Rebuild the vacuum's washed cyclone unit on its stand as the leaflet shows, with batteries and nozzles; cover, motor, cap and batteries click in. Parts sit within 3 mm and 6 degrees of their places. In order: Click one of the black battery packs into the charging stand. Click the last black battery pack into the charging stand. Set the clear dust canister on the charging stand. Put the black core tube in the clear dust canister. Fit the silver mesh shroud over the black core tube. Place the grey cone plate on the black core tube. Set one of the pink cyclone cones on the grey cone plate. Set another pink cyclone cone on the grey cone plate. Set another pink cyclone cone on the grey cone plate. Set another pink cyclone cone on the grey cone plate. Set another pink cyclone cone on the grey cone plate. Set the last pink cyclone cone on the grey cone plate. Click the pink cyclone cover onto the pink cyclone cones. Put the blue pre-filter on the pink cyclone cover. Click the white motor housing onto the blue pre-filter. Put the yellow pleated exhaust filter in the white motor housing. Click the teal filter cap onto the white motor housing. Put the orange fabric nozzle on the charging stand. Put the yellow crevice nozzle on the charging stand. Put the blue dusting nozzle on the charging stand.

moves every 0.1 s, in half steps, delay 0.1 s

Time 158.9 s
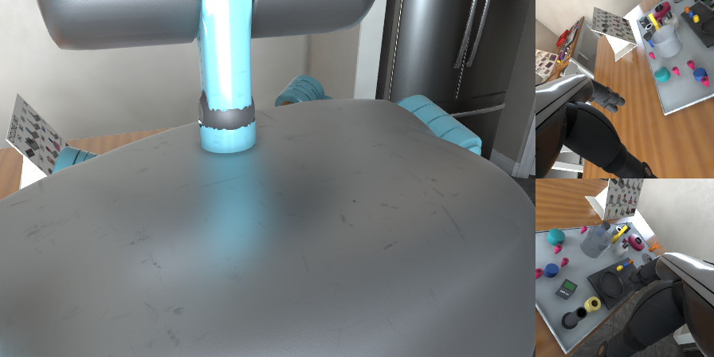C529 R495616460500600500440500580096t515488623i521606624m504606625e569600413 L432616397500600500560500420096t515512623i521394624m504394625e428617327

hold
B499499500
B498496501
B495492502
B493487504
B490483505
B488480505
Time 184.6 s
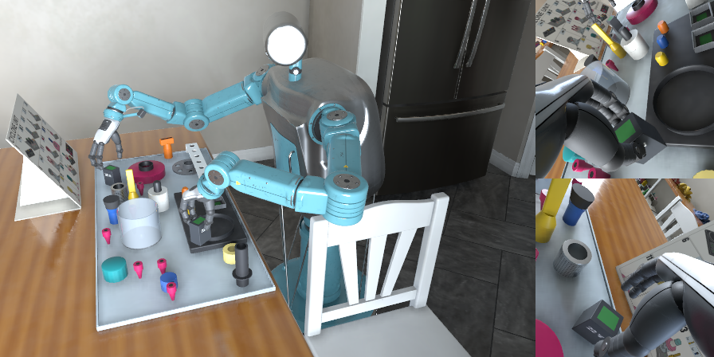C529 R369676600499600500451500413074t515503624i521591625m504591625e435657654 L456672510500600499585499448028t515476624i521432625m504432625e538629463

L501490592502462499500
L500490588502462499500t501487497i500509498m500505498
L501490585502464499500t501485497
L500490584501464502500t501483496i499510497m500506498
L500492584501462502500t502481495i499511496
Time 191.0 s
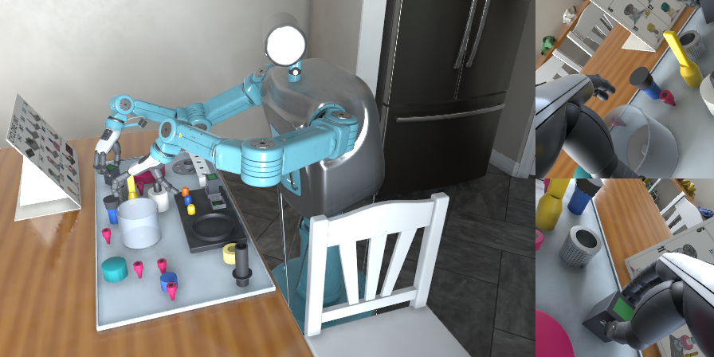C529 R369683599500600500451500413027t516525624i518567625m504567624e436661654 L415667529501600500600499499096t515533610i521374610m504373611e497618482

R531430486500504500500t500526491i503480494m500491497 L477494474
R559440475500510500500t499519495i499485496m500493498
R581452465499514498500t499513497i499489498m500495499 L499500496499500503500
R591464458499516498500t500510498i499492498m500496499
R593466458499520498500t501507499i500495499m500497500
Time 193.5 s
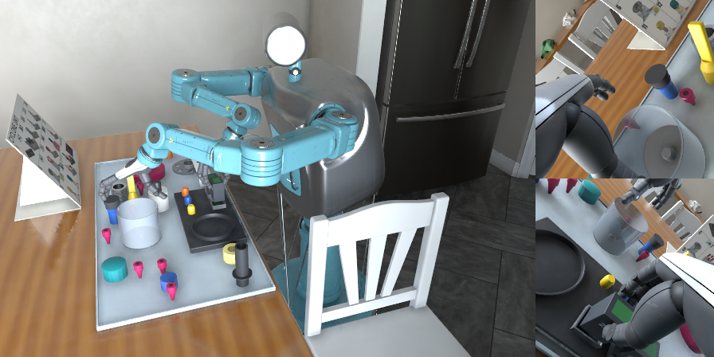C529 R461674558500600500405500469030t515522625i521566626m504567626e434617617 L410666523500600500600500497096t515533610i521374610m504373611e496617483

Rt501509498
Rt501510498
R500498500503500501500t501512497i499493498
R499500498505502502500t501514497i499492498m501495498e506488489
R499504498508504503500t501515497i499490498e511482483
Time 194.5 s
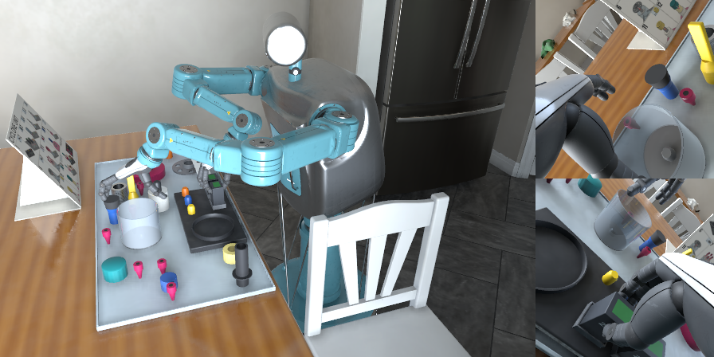C529 R461678558498600504404499471029t515523624i521566626m504567626e436613614 L410666523500600500600500497096t515533610i521374610m504373611e496617483

R501520502
R501522502
R499524503t502517496i499489497m500495499
Rt502519496m500494499
R501512502t503521495i499488497
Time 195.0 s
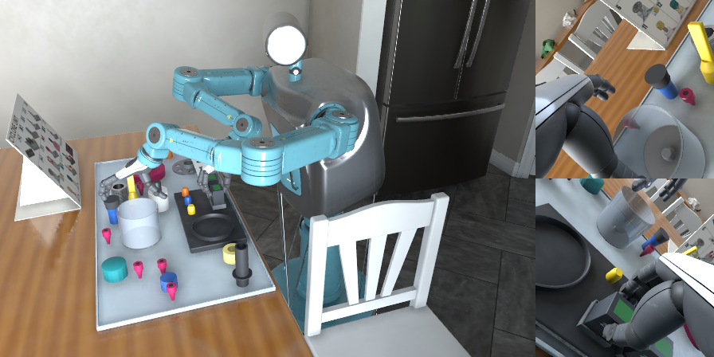C529 R461681558498600504404499471029t514522624i521566625m504566625e436615614 L410666523500600500600500497096t515533610i521374610m504373611e496617483

R501504502m500494498
R501496502
R501492502t503519496
R500490500t503517496i500489497
R500490500t502515497i500490497m500494498
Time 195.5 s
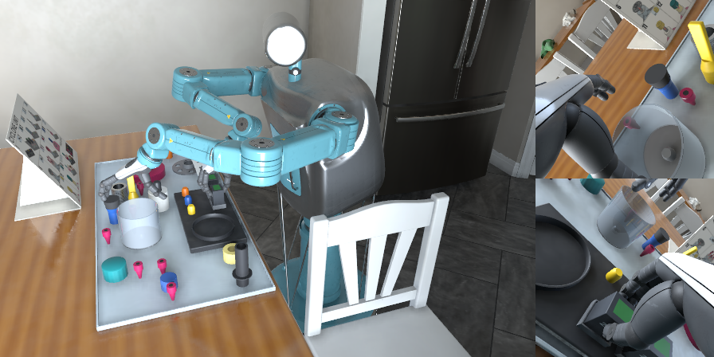C529 R461680558498600504404500471029t515523625i521566626m504567626e436615614 L410666523500600500600500497096t515533610i521374610m504373611e496617483

Rt502512497i500491497m500495498
Rt501510498i500493498m500496499
Rt501509499i500494499m500497499
R500494500t501506499i500496499m500498499 L501504502t500497503i500503503m500504503
R500500500t500502500i500499500m500499500 L501520502t500491507i500509508m500509508
R500504500t500500499i500501500m500501500 L500532500t500489508i500512509m500512509
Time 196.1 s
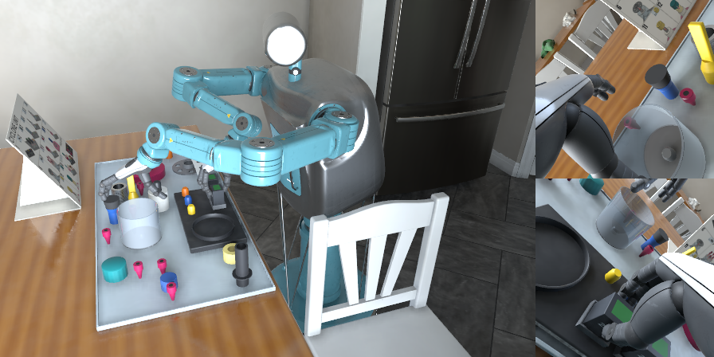C529 R461679558498600504404499471031t515522625i521567626m504567626e436615614 L410667523500600500600500497096t515531611i521375611m504375612e496618483

Rt500499500 L502534499t501490506i500514509m500512508
Rt500498500i500502500m500502500 L502526499i500515508m500513507
R500500500t500498500i500503500m500503500 L500516500t500497502i500512506m500512506
R500494500t500495500i500508500m500508500 L500510500t500497502i500505503m500504503
R500482500t500491499i500512499m500512499 Lt500495503i500499500m500504502
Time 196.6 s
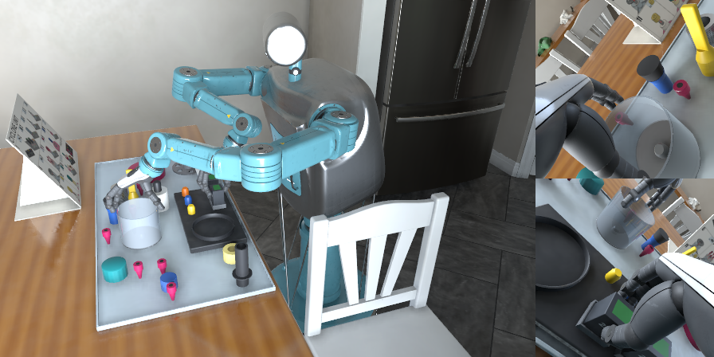C529 R461680558498600504404500471035t515519625i521569626m504569626e436615614 L410673523500600500600500497096t515520619i521393623m504392624e496621483

R496468501t500487499i500516499m500516499 Lt500492504m500503500
R481454505500498500500t500484499i500517499m500517499 Lt500496501i500504501m500501500
R457448510499494503500t500482500i500518500m500518500 Lt500480504i499518505m500508501
R430454514499488503500t500488500i500513500m500513500e476470571 Lt501461504i499530506m500515502
R410464517499484503500e475476587 L500496500t501450502i499536505m500519501
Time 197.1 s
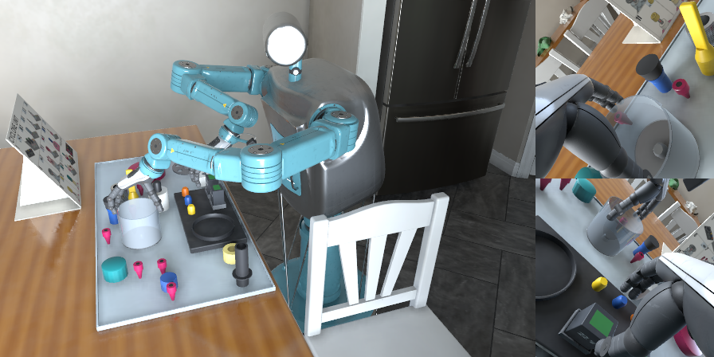C529 R455669559497600503405498468081t515498624i522594625m504594626e433609624 L410674523500600500600500496096t515516621i521394624m504395625e496621483

R402472518497482503500e476486595 L500480500
R400474519497480503500e481494595 L506460500500502500500t501451501i498536504m500519500
R401474521497478503500e487500593 L527444504500506500500
R401474521495478504500e493504586 L555442504500512500500m501520501
R401476521495476504500e497510581 L585456508500522500500
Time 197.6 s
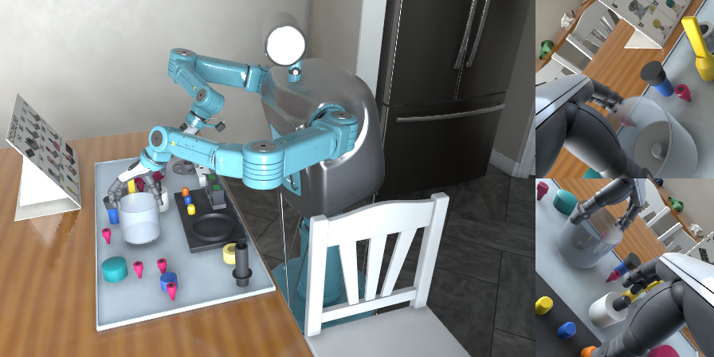C529 R431663564495600501412496453089t515495624i522598625m504599625e429607643 L412667523500600500600500495096t515514622i521394624m503395625e498618481

R399480522495476504500e500512573 L602472510499530498500t501457502i499532505m501518501
R399488522495476504500e502516561 L609480510501536497500t500466503i499527505m501515501
R399502522495476504500e502522549 L607486510501538497500t500475503i499521505m501512501
R403518520494480502500e501528536 L605494511502538499500t499483503i499516504m501509501
R413534519496484501500 L601506511499534498500t499491502i499512504m501507501
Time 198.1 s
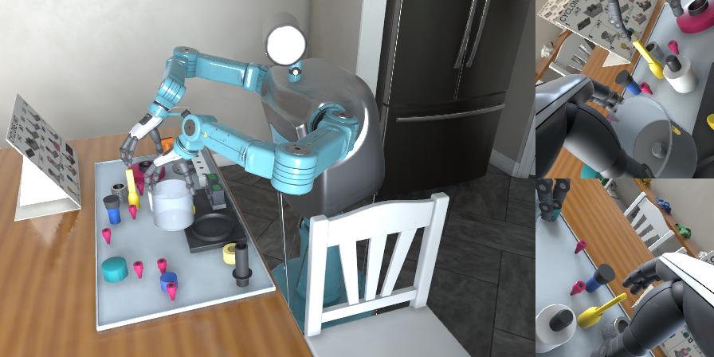C529 R402659569492600495426491434089t515495624i522598625m504599625e429612662 L441659526500600500594500465096t516513622i522392623m504393625e520616468

R428554515497486503500 L586512507499526498500t499494501i499511504m501506501
R442566511497490503500 L569518508501520497500t499495501i499510504
R454564509498494501500 L552516506502514499500t498496500i499509503m501505500
R464552507498496501500 L536510503502508499500t499497500i499507502m501504500
R474540506 L518506502i499508503
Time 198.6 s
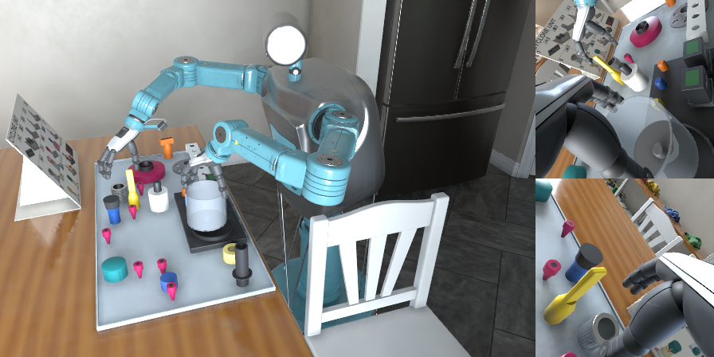C529 R386672572492599492432489427089t515495624i522598625m504599625e428620663 L459662528499600500585500448096t516515622i522393624m504394625e531619464

R482528505500498500500 Lt500484503i499517504m500509501
L500500500499500498500t500465504i498527505m500515501
Lt500451502i498537505m500520501
R500500500
hold
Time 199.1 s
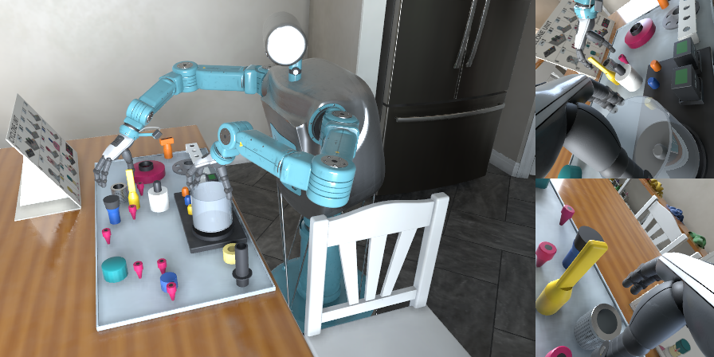C529 R382678573492599491434489426089t515495624i522598625m504599625e428624663 L461663528500600500585500447096t515514621i521394624m504395625e533619464

L500502500
L502510499503500501500t501451501
L502516499504500500500
L502520499504500500500t501453501i499535504
L500520500t500462503i499529505m502516501
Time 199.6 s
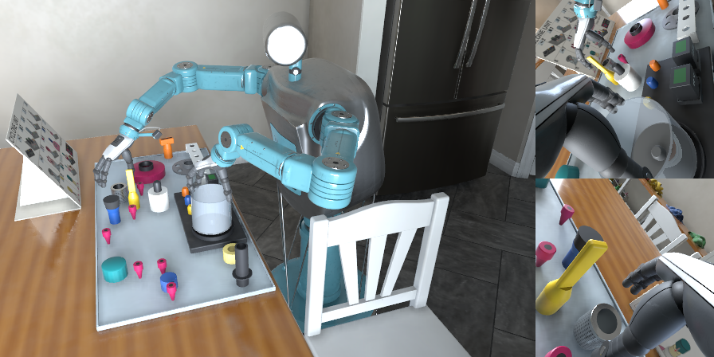C529 R382678573492599491434488426089t515495624i522598625m504599625e428624663 L461664528500600502585501447096t515514622i521394624m503395626e534620464

L501520502t500471504i498524505m502513501
L500516500t499479503i498518504m501510501e500500500
L498512501t499476504i498521505m501512501
Lt500466504i498528505m501516501
Li498529505
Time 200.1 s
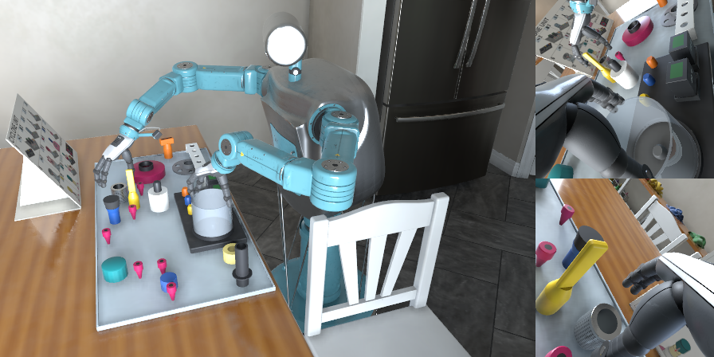C529 R382678573492599491434488426089t515495624i522598625m504599625e428624663 L461668528500600502585501447096t515515622i522394624m504395626e534621464

Lt500465504
Lt500478505i499518504m501510501
L502504499t500495501i500504501m500502500
L502502499t500501500i500499500m500499500
Lt500501499i500498499m500498499
Lt500502499i500498499m500498499
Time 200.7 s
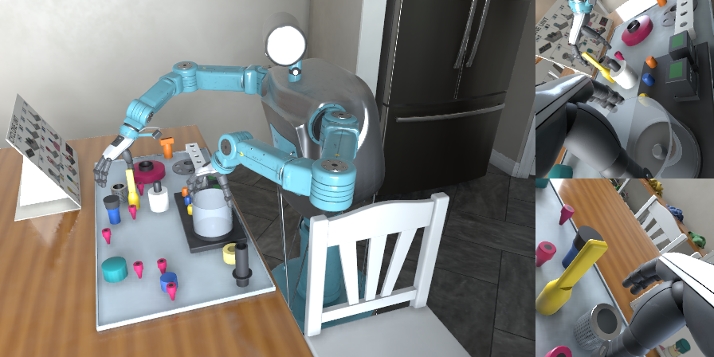C529 R382678573492599491434488426089t515495624i522598625m504599625e428624663 L461669528500600502585501447096t515517621i522393624m504394626e534621464

L500500500t500501499i500498499m500498499
L500494500t500505497i500493496m500493496
L500482500t500508495i499490493m500490493
L500474500t498506496i499492494m500491494
L500472500t499503498
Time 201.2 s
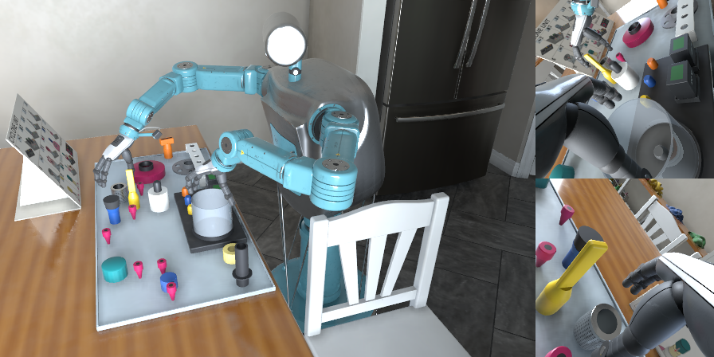C529 R382678573492599491434488426089t515495624i522598625m504599625e428624663 L461666528500600503585502447096t515525617i521383617m504384619e534620464

L500476500t501501499i500499499
L498486501t501499500
Lt501499500
hold
hold
L508500482t500498502i500502502m500504503
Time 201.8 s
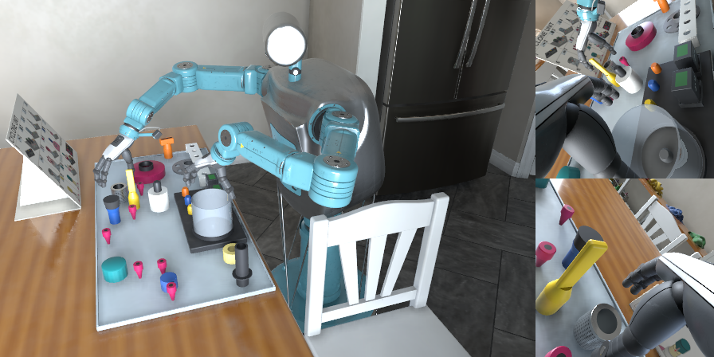C529 R382678573492599491434488426089t515495624i522598625m504599625e428624663 L461662528500600503585501447096t515524616i521382616m504382618e534619464

L517498459t500491505i500508505m500509506
L528498438t500488507i500511507m500512507
L533498423498500501500i500511506m500513504
L536498411t500493503i500511505m500513502
L541498405497500499500t500491502i500511503m500511501
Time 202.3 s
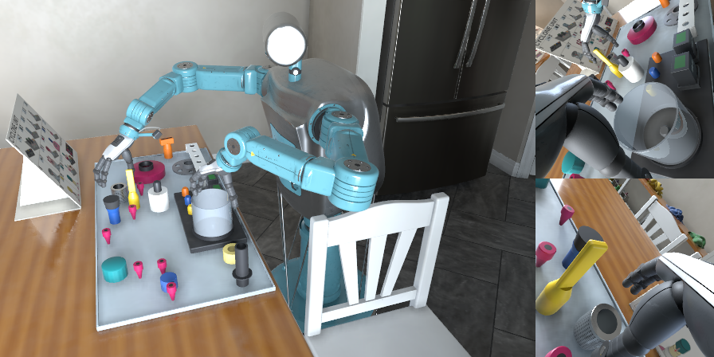C529 R382678573492599491434488426089t515495624i522598625m504599625e428624663 L467662514499600502585502447096t515513623i521393623m504395625e551621463

L542500402t500490501i500509501m500512500
L542500402t500492501i500510500m500505500
L539502406497500499500t500494500i500504500m500505500
L537502413t500495500i500505500m500503500
L531502426t500495500i500504500
